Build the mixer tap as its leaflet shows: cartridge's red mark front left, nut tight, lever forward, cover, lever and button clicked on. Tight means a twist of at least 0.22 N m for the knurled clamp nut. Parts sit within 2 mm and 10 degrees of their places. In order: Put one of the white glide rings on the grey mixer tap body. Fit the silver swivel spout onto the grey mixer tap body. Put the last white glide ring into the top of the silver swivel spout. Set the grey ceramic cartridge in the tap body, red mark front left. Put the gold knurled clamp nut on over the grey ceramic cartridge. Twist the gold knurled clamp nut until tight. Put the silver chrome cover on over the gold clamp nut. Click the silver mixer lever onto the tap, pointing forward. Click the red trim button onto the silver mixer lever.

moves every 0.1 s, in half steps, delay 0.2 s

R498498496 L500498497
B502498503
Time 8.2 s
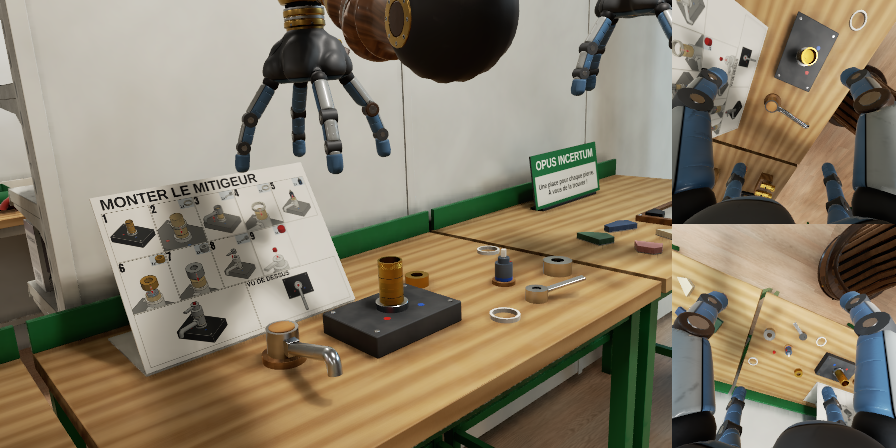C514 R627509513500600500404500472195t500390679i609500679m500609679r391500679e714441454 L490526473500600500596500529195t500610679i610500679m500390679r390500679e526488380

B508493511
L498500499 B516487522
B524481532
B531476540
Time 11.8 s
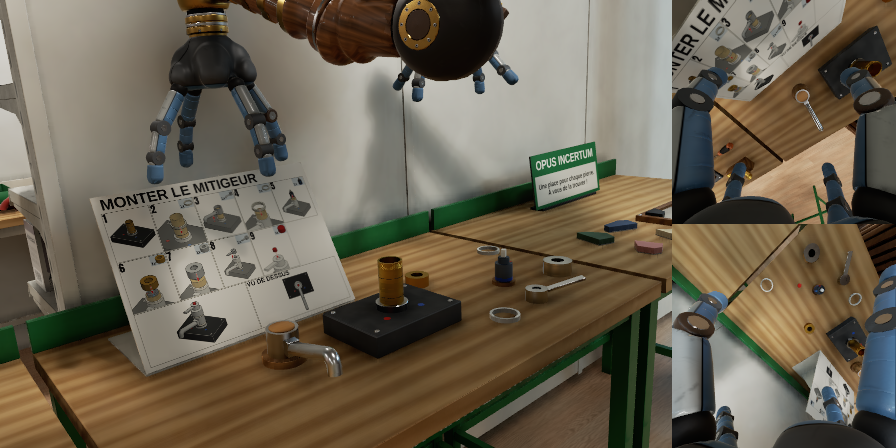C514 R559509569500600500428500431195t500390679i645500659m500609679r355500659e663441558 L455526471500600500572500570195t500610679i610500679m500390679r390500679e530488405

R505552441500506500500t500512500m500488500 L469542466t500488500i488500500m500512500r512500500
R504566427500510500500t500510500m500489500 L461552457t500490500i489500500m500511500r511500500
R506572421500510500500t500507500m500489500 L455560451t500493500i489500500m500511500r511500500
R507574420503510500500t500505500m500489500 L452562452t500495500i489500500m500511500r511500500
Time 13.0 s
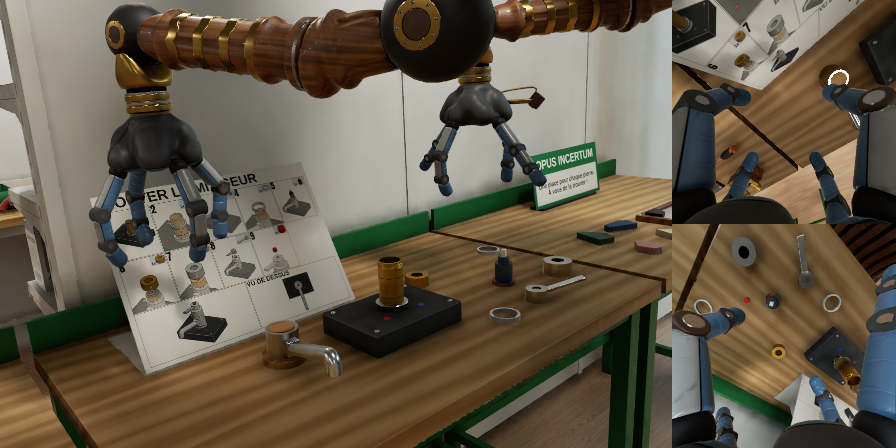C514 R563553526500600500416500446136t500418679i646500658m500573679r354500658e666466534 L436551453500600500572500569134t500581679i572500679m500428679r428500679e526488401

R509576424500510500500t500508500m500488500 Lt500491500i488500500m500512500r512500500
R508578426500510500500t500508500m500488500 Lt500489500i488500500m500512500r512500500
R506580427500508500500t500511500m500487500 Lt500488500i488500500m500512500r512500500
R508580428500508500500t500512500m500487498 Lt500488500i488500500m500512500r512500500
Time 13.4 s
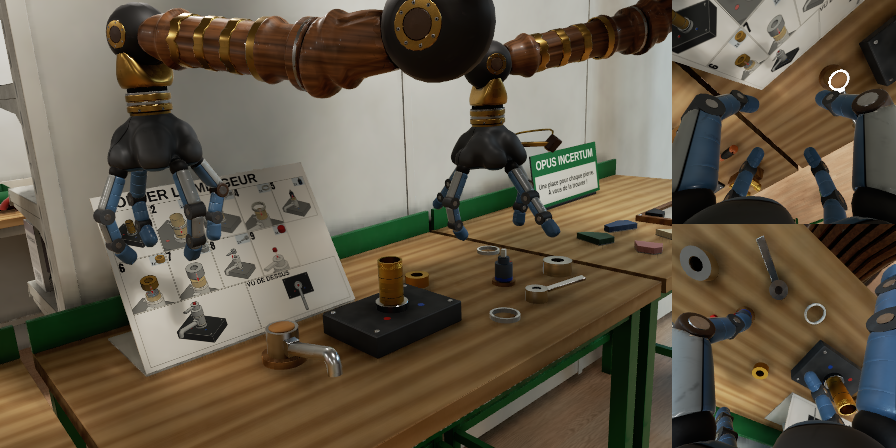C514 R565571510500600500412500452112t500428679i646500658m500559679r354500658e665474524 L436551453500600500572500570109t500570679i558500679m500442679r442500679e527488401

R508578434500508500500t500512500m500487493 Lt500488500i494500500m500506500r506500500
R506574443502508501500t500513500m500488489e485526456 Lt500487500i495500500m500505500r505500500
R505556460t500513500m500494493e488520464 Lt500491500i499500500m500501500r501500500
R504534480499502502500t500513496m500495493 Lt500495498i490500497m500510497r510500497
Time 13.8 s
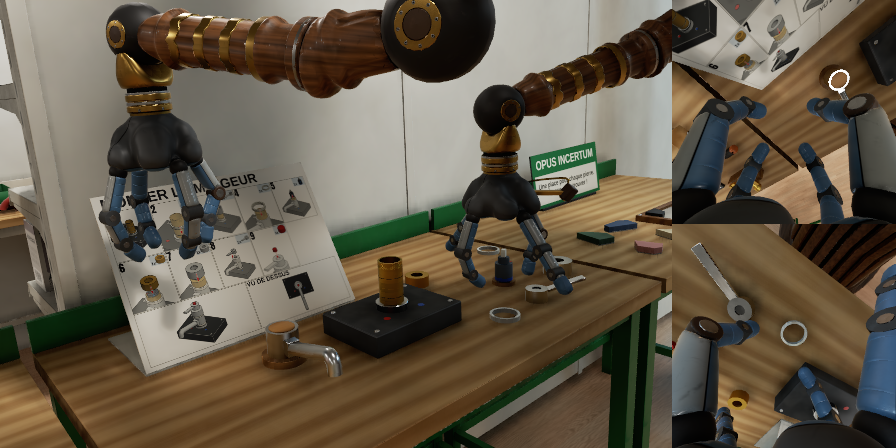C514 R566589495501600500409501458082t500442679i646500658m500543675r354500658e661480515 L436551453500600500572500570082t500555679i547500679m500453679r453500679e527488401

R502516494t500513491m500497496 Lt500498500i499500500m500501500r501500500
Rt500511488 Lt500496499i495500499m500505499r505500499
R501500498t500505494 Lt500490498i490500497m500510497r510500497
Rt500503494 Lt500498501i503500501m500497501r497500501
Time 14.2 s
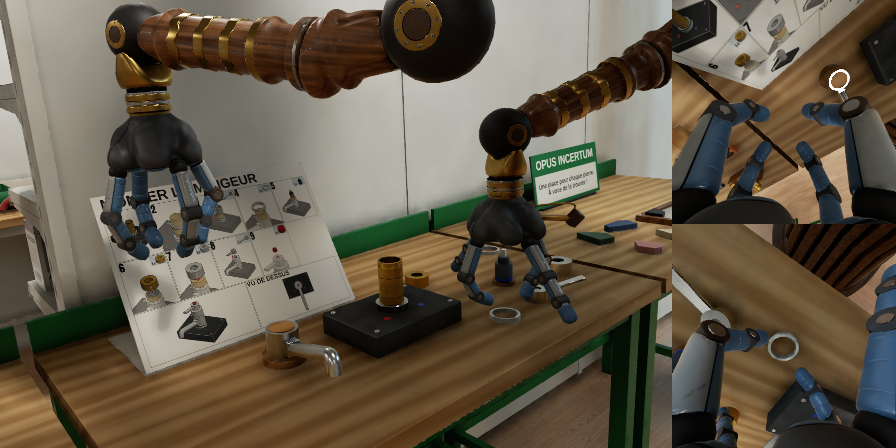C514 R566596491500600500409500460055t500461671i646500658m500536666r354500658e659483510 L436551453500600500572500570070t500547679i542500678m500458678r458500678e526488401

Rt500501501i499500500m500496499r501500500 Lt500501501i505500501m500495501r495500501
Rt500499501i500500499m500500499r500500499
Rt500501500m500499499
Rt500501498i503500497m500502500r497500497
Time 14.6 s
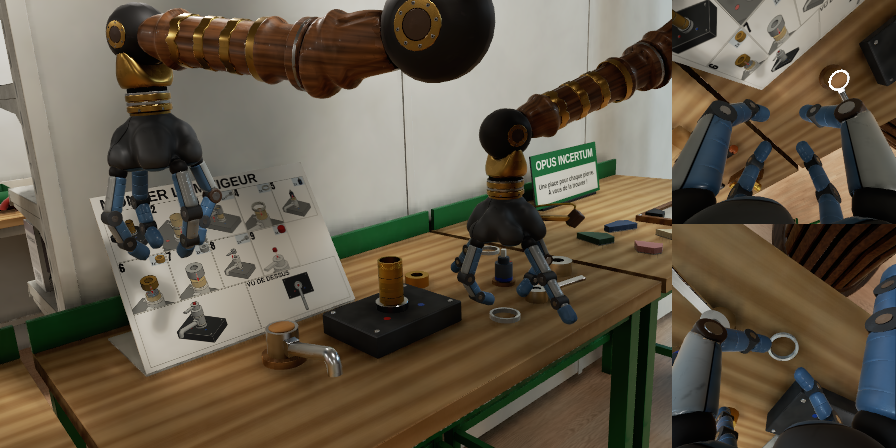C514 R566596491500600500409500460051t500463669i643500661m500534665r357500661e659483510 L436551453500600500572500570068t500545679i543500678m500457678r457500678e526488401

R503498500t500502497i503500497r497500497
Ri503500497r497500497 L504498498
Rt500500499
R501498498i503500497r494500495
Ri503500498 L501498498
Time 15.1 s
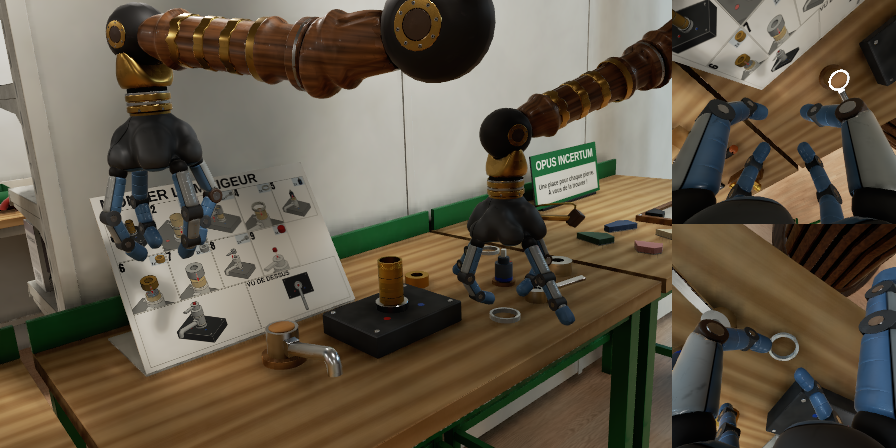C514 R566596491500600500409500460051t500465666i640500663m500535665r360500663e660482510 L436551453500600500572500570070t500545679i544500679m500456679r456500679e527488401

hold
R501506498i505500496
R500518500i506500495
R500528500
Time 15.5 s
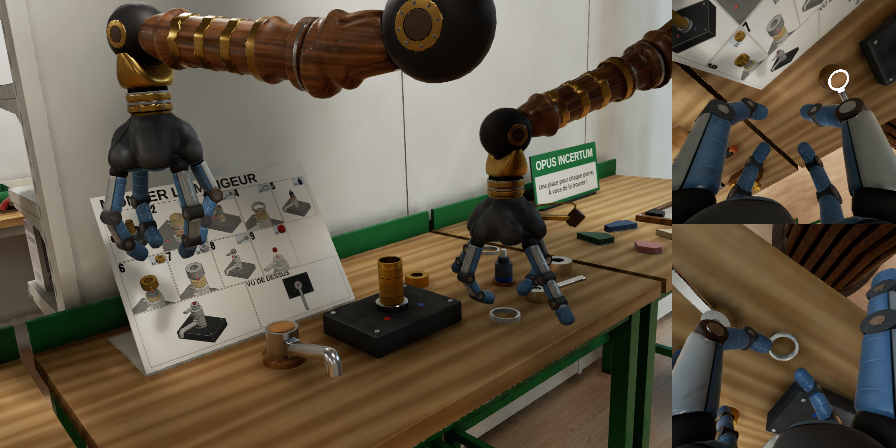C514 R566596491500600500409500460052t500464666i641500662m500536665r355500658e659483510 L436551453500600500572500569070t500545679i544500679m500456679r456500679e527488401

R503532500
R501530498 L501498498
R501524498
R503514500
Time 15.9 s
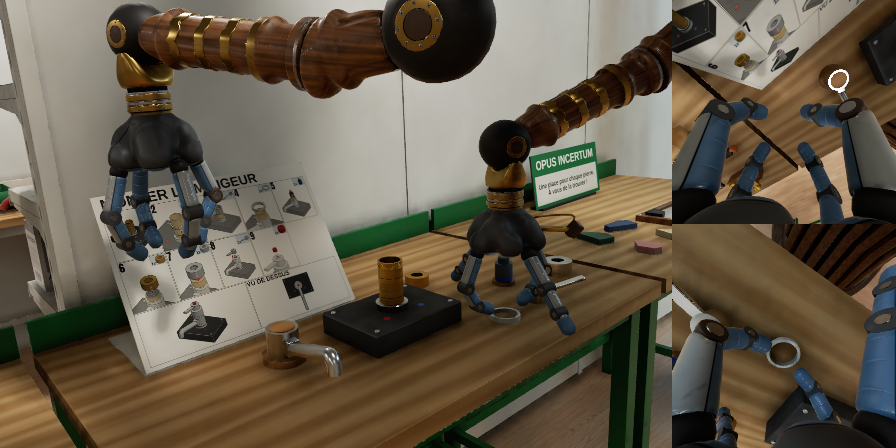C514 R566602491500600500409500460052t500464666i644500659m500536665r354500658e657484509 L436551453500600500572500570070t500545679i544500679m500456679r456500679e527488401

hold
hold
Rt500505498m500495498
hold
